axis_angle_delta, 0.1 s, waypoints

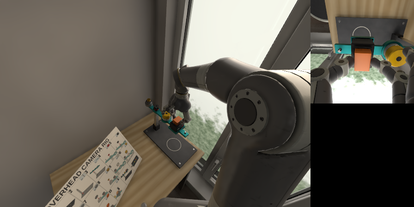R 530 63 288, 5 -3 -100, 72 69 2, 33, tips 0 -29 175, 30 95 176, 0 28 178, -30 94 176. Base. Camera 25 162 830, 76 5 -65, 7 -100 0

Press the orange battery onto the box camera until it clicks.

position: 0.0 0.0 1.7; rotation: -0.45 0.79 -0.41 0.4; gripper: 4.8; thumb: 0.0 -0.8 0.1; index: 0.0 1.5 -0.7; middle: 0.0 0.8 0.0; ring: 0.0 1.7 -0.8
base: 0.0 0.0 -0.1
